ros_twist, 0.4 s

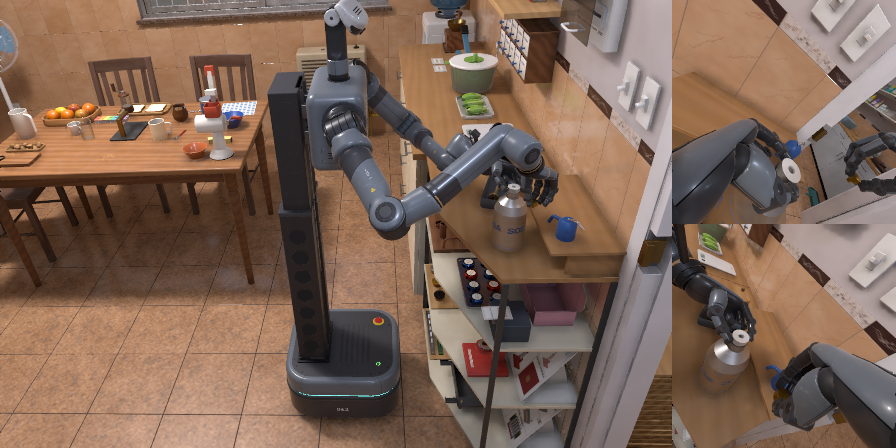R 577 -320 247, 1 0 -100, 76 65 1, 13, tips 17 34 123, 25 62 124, 6 63 124, -14 59 121. L 558 -179 202, 16 -95 -29, -96 -21 18, 17, tips 16 -23 123, 25 -68 125, 6 -45 64, -14 -43 57. Base. Camera 183 -1582 1036, -9 82 -56, 100 7 -6

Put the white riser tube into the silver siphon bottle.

right_twist: {linear: {x: 0.000, y: 0.000, z: 0.000}, angular: {x: 0.00, y: 0.00, z: 0.00}}
right_gripper: {position: 0.000}
right_thumb: {thumb_x: 0.000, thumb_y: 0.000, thumb_z: 0.000}
right_index: {index_x: 0.000, index_y: 0.000, index_z: 0.000}
right_middle: {middle_x: 0.000, middle_y: 0.000, middle_z: 0.000}
right_ring: {ring_x: 0.000, ring_y: 0.000, ring_z: 0.000}
left_twist: {linear: {x: 0.000, y: -0.001, z: 0.000}, angular: {x: 0.00, y: 0.00, z: 0.00}}
left_gripper: {position: 0.027}
left_thumb: {thumb_x: 0.001, thumb_y: 0.024, thumb_z: 0.001}
left_index: {index_x: 0.003, index_y: -0.025, index_z: 0.001}
left_middle: {middle_x: 0.000, middle_y: 0.000, middle_z: 0.008}
left_ring: {ring_x: 0.000, ring_y: 0.001, ring_z: 0.008}
cmd_vel: {linear: {x: 0.000, y: 0.000}, angular: {z: 0.000}}
